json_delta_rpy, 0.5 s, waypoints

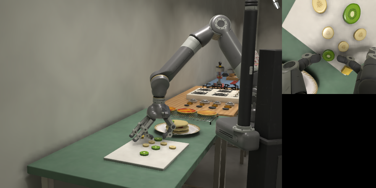R 233 434 24, -1 2 -100, 3 100 1, 45, tips 0 -35 158, 30 122 159, 0 33 160, -30 124 157. Base. Camera -1219 970 510, 94 -29 -17, -29 -96 1

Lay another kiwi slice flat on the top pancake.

{"arm": {"position": {"x": -0.8, "y": -0.3, "z": -4.4}, "rotation": {"roll": 0.1, "pitch": -0.1, "yaw": 0.0}, "grip": 0.27, "thumb": {"thumb_x": 0.0, "thumb_y": 2.0, "thumb_z": 0.0}, "index": {"index_x": 0.0, "index_y": 2.8, "index_z": -2.8}, "middle": {"middle_x": 0.0, "middle_y": -4.0, "middle_z": 0.0}, "ring": {"ring_x": 0.0, "ring_y": 0.3, "ring_z": -0.3}}}
